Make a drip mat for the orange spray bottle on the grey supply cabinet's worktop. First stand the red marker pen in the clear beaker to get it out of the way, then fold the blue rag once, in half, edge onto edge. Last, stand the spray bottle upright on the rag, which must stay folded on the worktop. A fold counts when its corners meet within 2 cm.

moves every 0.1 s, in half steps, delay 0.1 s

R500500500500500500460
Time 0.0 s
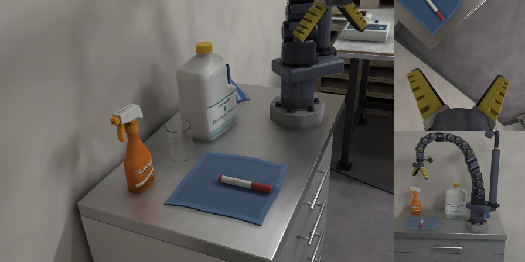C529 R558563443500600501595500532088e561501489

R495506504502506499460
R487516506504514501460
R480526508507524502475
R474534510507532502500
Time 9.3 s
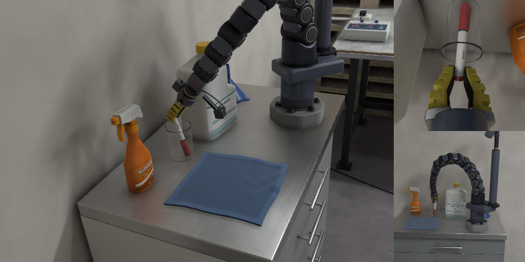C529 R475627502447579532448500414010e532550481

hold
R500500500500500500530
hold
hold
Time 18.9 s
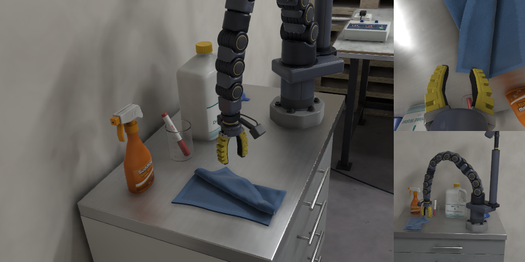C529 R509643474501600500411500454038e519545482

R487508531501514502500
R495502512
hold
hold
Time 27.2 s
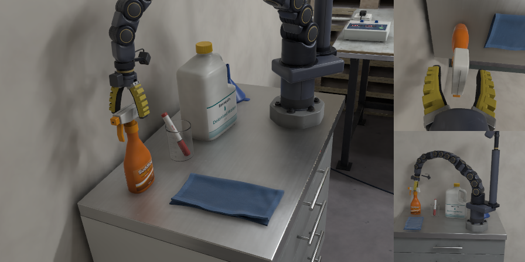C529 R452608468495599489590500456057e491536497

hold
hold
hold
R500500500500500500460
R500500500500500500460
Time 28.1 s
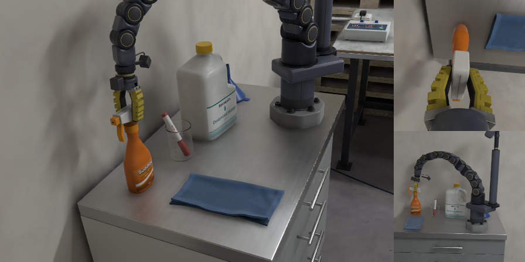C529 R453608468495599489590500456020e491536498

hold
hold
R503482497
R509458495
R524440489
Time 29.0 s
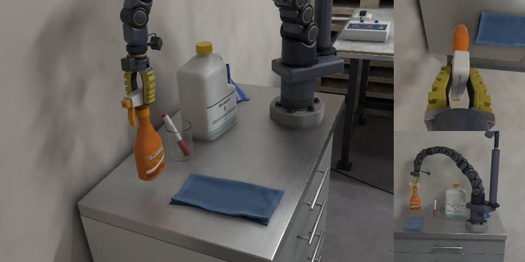C529 R466596463494599489590500456020e502524496

R585496470
R584494466
R586498467
R584496468
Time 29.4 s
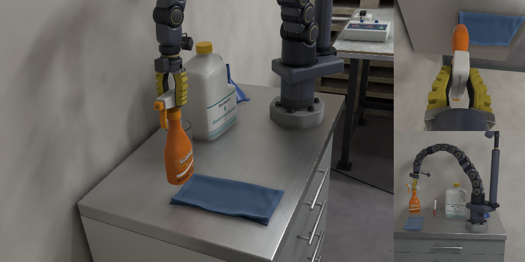C529 R484596456495599490590500456020e514520492

R584496468
R577504470
R571514474
R550520480
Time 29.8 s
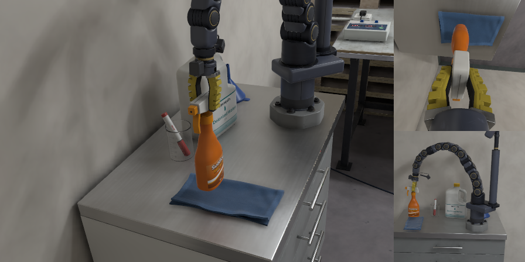C529 R501597450494599490590500456020e526518487

R529520487
R513512496
hold
R500498500
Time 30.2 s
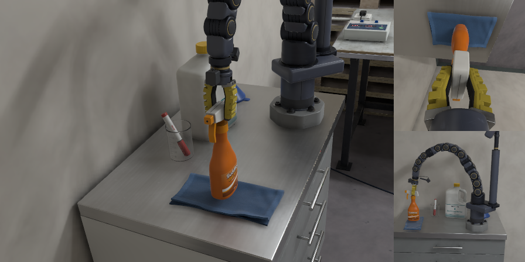C529 R505601449494599490590500456020e529520485

hold
hold
R500504500
R500510500
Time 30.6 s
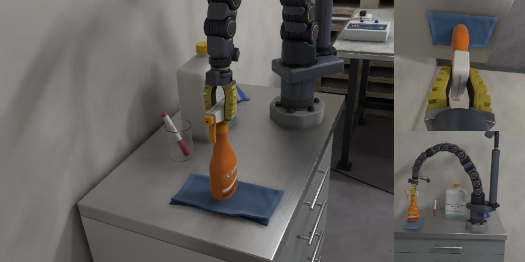C529 R505601449494599490590501456020e529520485

R500514500
R500514500
R500514500
R500512500
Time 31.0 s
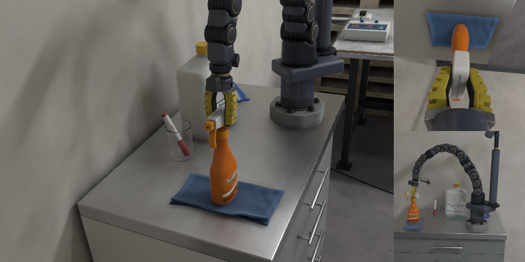C529 R505605449494599490590501456020e528522484

R500508500
hold
hold
R500502500499500498540
R500502500499500498540
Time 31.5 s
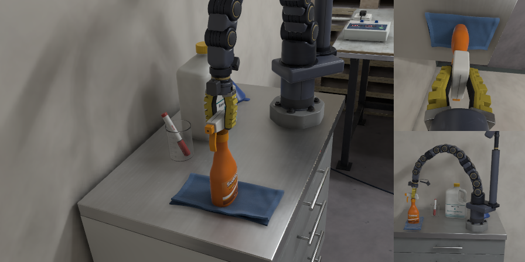C529 R505606449494599490590500456020e527523483

R500502500500500500540
R501500502500500500530
hold
R500500500
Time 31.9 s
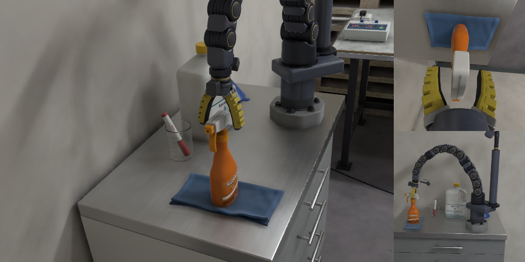C529 R505606449495599489590500456061e527523483

hold
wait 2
R501480502
R501456502
R501438504
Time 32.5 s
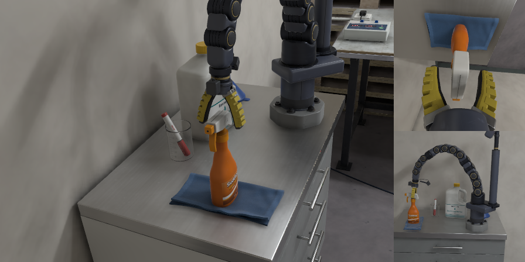C529 R505603449495599490590500456061e528520485

R501430504
R502422506
R502420506
R501436504
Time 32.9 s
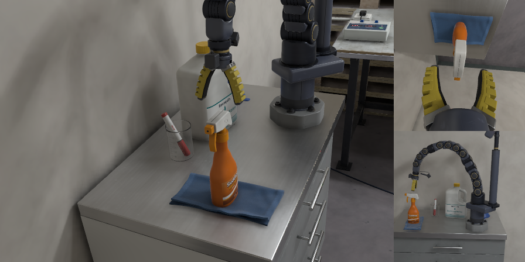C529 R505588450495599489590500456061e531512490

R501458504
R501478502
hold
hold
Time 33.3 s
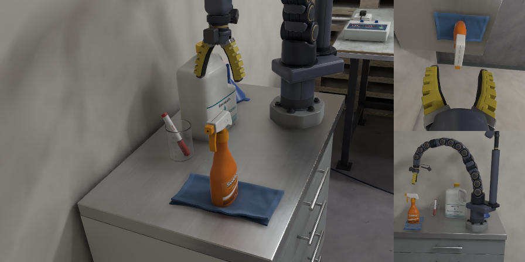C529 R505580450495599489590500456061e532509492

hold
hold
hold
hold
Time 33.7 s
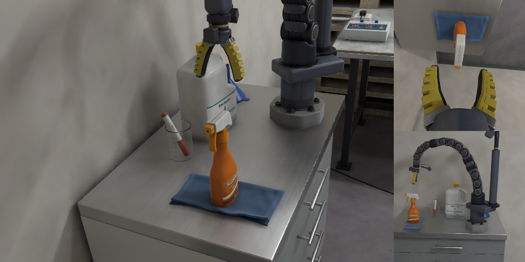C529 R505580450495599489590500456061e532509492

hold
hold
hold
hold
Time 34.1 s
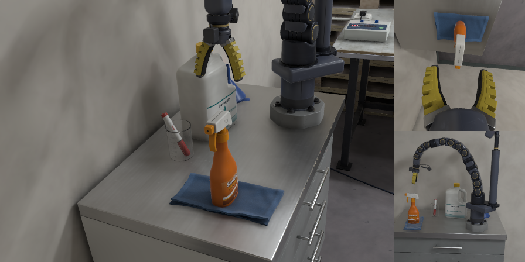C529 R505580450495599489590500456061e532509492

done
